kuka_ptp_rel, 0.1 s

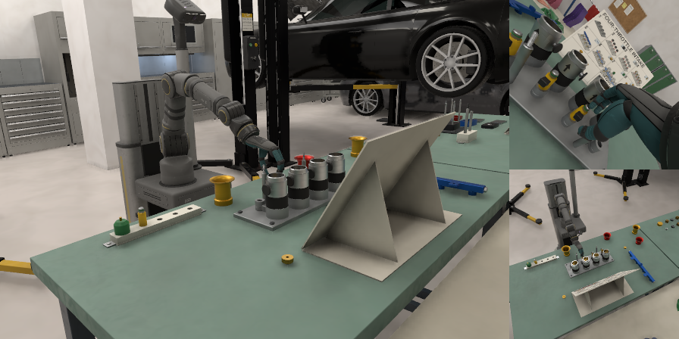R joints 27 21 22 91 3 20 -15, 622 -52 95, 22 -1 -98, 97 4 22, 36, tips 13 15 104, 18 63 105, 3 64 105. Torso joints 430. Base. Camera 1360 -859 419, -68 68 -28, 71 70 -4

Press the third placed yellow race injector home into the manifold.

PTP_REL {A1 0.01, A2 0.19, A3 0.01, A4 0.24, A5 0.00, A6 -0.40, A7 -0.08}
GRIP(36.2)
